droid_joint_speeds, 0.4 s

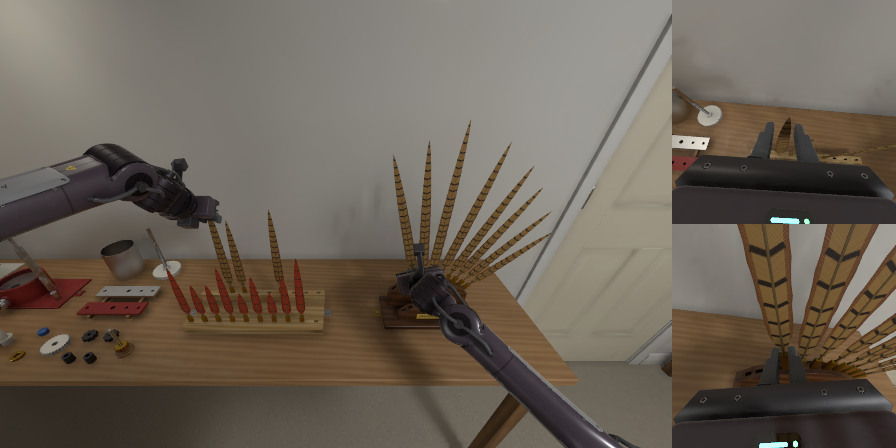R joints 29 36 -37 98 1 -58 -145, 688 -226 151, 86 -14 -49, 0 -96 28, 11. L joints 121 50 -119 80 -49 -3 121, 722 338 310, 71 0 -71, 0 -100 0, 28. Torso joints 696. Base. Head 0 31. Camera 146 1 650, 85 0 -53, 0 -100 0

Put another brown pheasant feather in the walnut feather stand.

[-0.03, 0.03, -0.03, -0.01, 0.04, 0.04, 0.01, 0.94, 0.00, 0.00, 0.00, 0.00, 0.00, 0.00, 0.00, 0.89, 0.000, 0.000, 0.000, 0.000, 0.00, 0.00]
